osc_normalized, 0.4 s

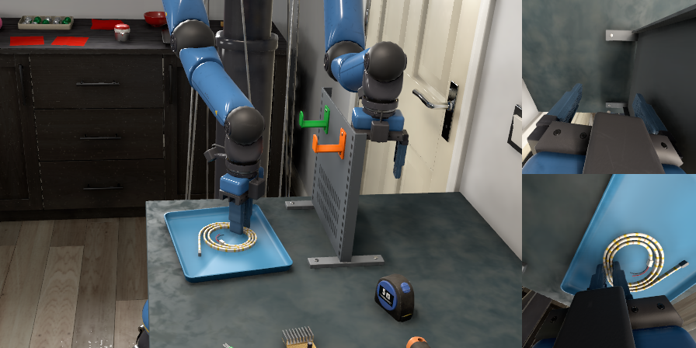R 583 14 17, 0 0 -100, 86 -50 0, 17. L 578 272 157, 0 0 -100, 0 -100 0, 94. Camera 1851 34 749, -90 1 -43, -1 100 5

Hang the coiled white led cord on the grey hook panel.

[0.002, 0.001, 0.025, 0.000, 0.000, 0.000, 0.75, 0.000, 0.000, 0.000, 0.000, 0.000, 0.000, -1.00]
